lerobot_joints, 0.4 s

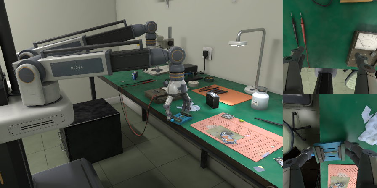R joints 29 94 129 -3 -92 -37, 529 -456 22, 0 -7 -100, 99 12 -1, 76, tips 0 -49 145, 12 43 146, -12 44 146. L joints -20 101 231 0 -101 110, 649 -53 110, 0 0 -100, 0 -100 0, 126, tips 0 75 145, 12 -74 147, -12 -74 147. Torso joints 468. Camera 17 -1100 409, 44 83 -34, 88 -48 -4
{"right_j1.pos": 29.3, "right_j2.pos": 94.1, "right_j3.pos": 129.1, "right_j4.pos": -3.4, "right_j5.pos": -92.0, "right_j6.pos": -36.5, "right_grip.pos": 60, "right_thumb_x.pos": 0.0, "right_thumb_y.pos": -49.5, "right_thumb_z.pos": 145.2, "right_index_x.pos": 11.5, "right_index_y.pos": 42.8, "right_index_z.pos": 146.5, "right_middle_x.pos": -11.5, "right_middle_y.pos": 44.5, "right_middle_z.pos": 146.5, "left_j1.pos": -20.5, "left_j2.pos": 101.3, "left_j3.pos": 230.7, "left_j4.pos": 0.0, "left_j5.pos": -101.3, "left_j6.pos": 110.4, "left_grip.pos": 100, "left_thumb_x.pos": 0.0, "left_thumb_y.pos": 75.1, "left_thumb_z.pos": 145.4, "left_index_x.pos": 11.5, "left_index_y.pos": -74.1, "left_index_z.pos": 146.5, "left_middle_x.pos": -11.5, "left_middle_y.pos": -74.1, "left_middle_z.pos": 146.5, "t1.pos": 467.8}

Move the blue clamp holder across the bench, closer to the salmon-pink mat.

{"right_j1.pos": 29.3, "right_j2.pos": 94.1, "right_j3.pos": 129.2, "right_j4.pos": -3.5, "right_j5.pos": -92.0, "right_j6.pos": -36.5, "right_grip.pos": 66, "right_thumb_x.pos": 0.0, "right_thumb_y.pos": -53.7, "right_thumb_z.pos": 145.1, "right_index_x.pos": 11.5, "right_index_y.pos": 46.6, "right_index_z.pos": 146.7, "right_middle_x.pos": -11.5, "right_middle_y.pos": 48.3, "right_middle_z.pos": 146.7, "left_j1.pos": -20.5, "left_j2.pos": 101.3, "left_j3.pos": 230.6, "left_j4.pos": 0.0, "left_j5.pos": -101.3, "left_j6.pos": 110.4, "left_grip.pos": 100, "left_thumb_x.pos": 0.0, "left_thumb_y.pos": 75.2, "left_thumb_z.pos": 145.4, "left_index_x.pos": 11.5, "left_index_y.pos": -74.1, "left_index_z.pos": 146.5, "left_middle_x.pos": -11.5, "left_middle_y.pos": -74.1, "left_middle_z.pos": 146.5, "t1.pos": 467.8}
